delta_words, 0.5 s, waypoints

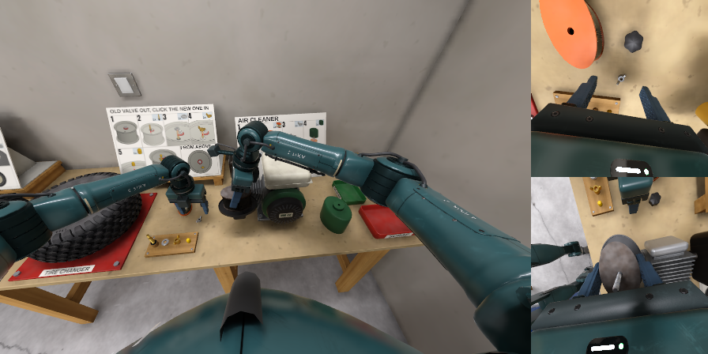R -96 404 365, -32 94 -4, -11 1 99, 58. L -262 529 404, -2 100 4, 100 2 1, 76. Base. Head -5 42. Camera 591, 0 67 74, 100 0 0

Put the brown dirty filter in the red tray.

R up 1 close 8 L left 47 up 46 away 36 tipaway 12 ccw 16 tipleft 3 open 9 B500500500
